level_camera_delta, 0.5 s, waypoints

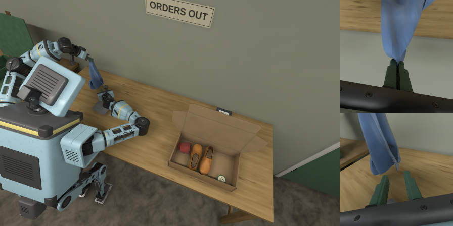R -463 950 935, -41 27 87, 91 0 42, 31. L -537 753 1046, 33 79 51, -84 0 54, 3. Base. Camera 1071, 5 79 61, 100 -6 0

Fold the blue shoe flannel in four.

R480506523502517500500 L500500500500500500497 B500500500
